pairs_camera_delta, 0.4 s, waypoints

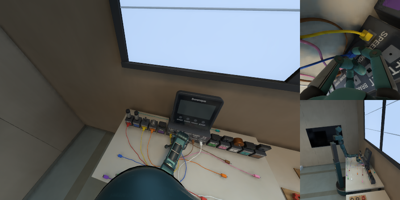R 228 321 825, 22 10 97, 21 -98 5, 25, tips 0 30 106, 14 8 149, -15 8 150. Base. Head -8 45. Camera 848, 0 -71 -71

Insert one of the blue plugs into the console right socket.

position x=+1 y=-4 z=+3 rotation rx=-0.3 ry=+0.6 rz=-0.3 grip=+18 thumb thumb_x=+0 thumb_y=+0 thumb_z=+0 index index_x=+12 index_y=+7 index_z=-2 middle middle_x=-12 middle_y=+7 middle_z=-2 | base forward=+0 left=+0 turn_left=+0.0
